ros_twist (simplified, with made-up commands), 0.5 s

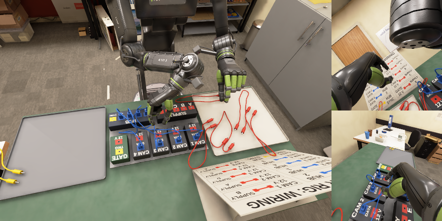R 572 -122 141, 46 -11 -88, -3 -99 11, 13, tips 15 27 124, 15 67 125, 7 43 74, -10 40 66, -22 39 59. L 569 100 229, 71 -15 -68, -66 17 -73, 12, tips 15 -27 124, 15 -66 125, 6 -43 74, -10 -41 66, -21 -39 59. Base. Camera 847 -177 625, -54 15 -82, 20 98 5

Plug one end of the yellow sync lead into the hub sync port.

right_twist: {linear: {x: -0.005, y: 0.004, z: 0.004}, angular: {x: -0.01, y: 0.00, z: 0.00}}
right_gripper: {position: 0.013}
right_thumb: {thumb_x: 0.000, thumb_y: 0.000, thumb_z: 0.000}
right_index: {index_x: 0.000, index_y: 0.000, index_z: 0.000}
right_middle: {middle_x: 0.000, middle_y: 0.000, middle_z: 0.000}
right_ring: {ring_x: 0.000, ring_y: 0.000, ring_z: 0.000}
right_little: {little_x: 0.000, little_y: 0.000, little_z: 0.000}
left_twist: {linear: {x: -0.004, y: 0.005, z: 0.002}, angular: {x: -0.01, y: 0.00, z: 0.00}}
left_gripper: {position: 0.013}
left_thumb: {thumb_x: 0.000, thumb_y: 0.000, thumb_z: 0.000}
left_index: {index_x: 0.000, index_y: 0.000, index_z: 0.000}
left_middle: {middle_x: 0.000, middle_y: 0.000, middle_z: 0.000}
left_ring: {ring_x: 0.000, ring_y: 0.000, ring_z: 0.000}
left_little: {little_x: 0.000, little_y: 0.000, little_z: 0.000}
cmd_vel: {linear: {x: 0.036, y: -0.063}, angular: {z: 0.004}}
